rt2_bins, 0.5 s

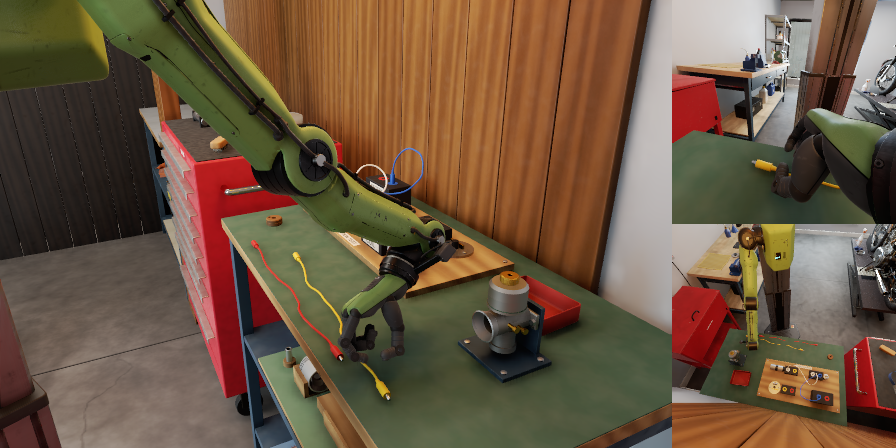R 314 -334 29, -38 -38 -84, -86 48 17, 10, tips 18 29 106, 18 65 107, 6 44 74, -10 40 66. Base. Camera -191 -719 518, 69 62 -38, 66 -75 -3

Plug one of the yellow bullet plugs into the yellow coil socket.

0 116 110 112 116 114 129 228 128 128 128 128 128 128 128 128 128 128 128 128 128 128 128
